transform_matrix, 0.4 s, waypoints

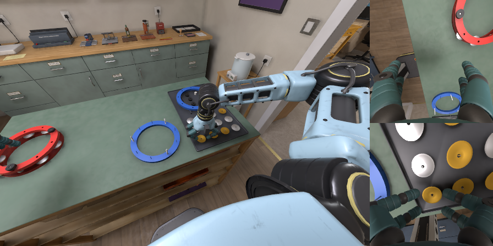R 378 -244 30, 0 1 -100, -35 -94 -1, 35, tips 19 -26 110, 19 26 110, -19 26 110, -19 -26 110. L 437 342 199, 0 0 -100, 98 -21 0, 112, tips 19 66 131, 19 -66 131, -19 -66 131, -19 66 131. Base. Head -26 49. Camera 123 -34 496, 59 -29 -76, -44 -90 0
right matrix: 0.938 -0.346 0.001 0.378 -0.346 -0.938 0.006 -0.244 -0.001 -0.006 -1.000 0.030; gripper: 0.035; thumb: 0.019 -0.026 0.110; index: 0.019 0.026 0.110; middle: -0.019 0.026 0.110; ring: -0.019 -0.026 0.110
left matrix: 0.214 0.977 0.000 0.437 0.977 -0.214 0.001 0.342 0.000 0.000 -1.000 0.199; gripper: 0.112; thumb: 0.019 0.066 0.131; index: 0.019 -0.066 0.131; middle: -0.019 -0.066 0.131; ring: -0.019 0.066 0.131
base: 0.000 0.000 0.000
head: -0.460 0.856

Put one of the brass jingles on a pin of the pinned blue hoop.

right matrix: 0.941 -0.339 -0.001 0.375 -0.339 -0.941 0.003 -0.245 -0.002 -0.003 -1.000 0.004
left matrix: 0.214 0.977 0.000 0.437 0.977 -0.214 0.000 0.342 0.000 0.000 -1.000 0.199
